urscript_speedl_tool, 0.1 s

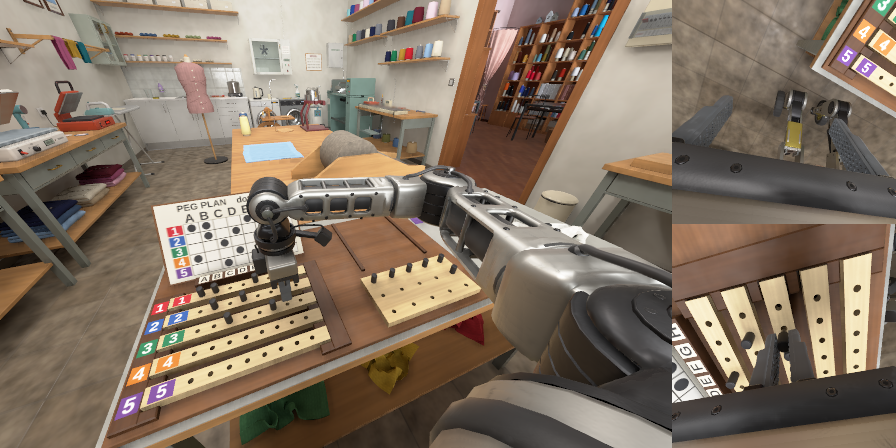R -104 369 312, 0 100 0, 35 0 -93, 12. L -357 255 14, 0 100 0, 81 0 59, 110. Base. Head -36 33. Camera 438, 0 55 84, 100 0 0

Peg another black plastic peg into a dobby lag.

speedl(in_tool([0.000, 0.000, 0.050, 0.00, 0.00, 0.00]), a=5) # right
rq_move(255) # right
speedl(in_tool([0.000, 0.000, 0.000, 0.00, 0.00, 0.00]), a=5) # left
rq_move(0) # left
set_base([0.000, 0.000, 0.00])
set_head([0.00, 0.00])
